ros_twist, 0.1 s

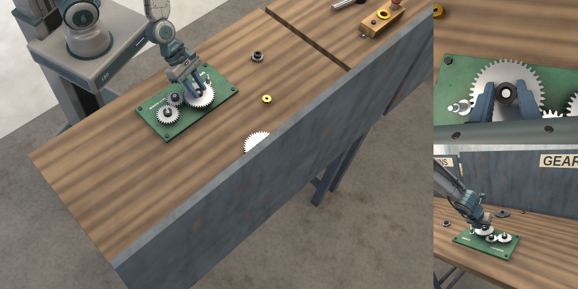R 515 10 61, 58 -2 -81, -5 -100 -1, 28. Camera 1015 -685 1132, -27 44 -85, 85 53 0

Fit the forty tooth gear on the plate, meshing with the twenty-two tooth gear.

twist: {linear: {x: 0.000, y: -0.001, z: -0.027}, angular: {x: 0.00, y: 0.00, z: 0.00}}
gripper: {position: 0.000}
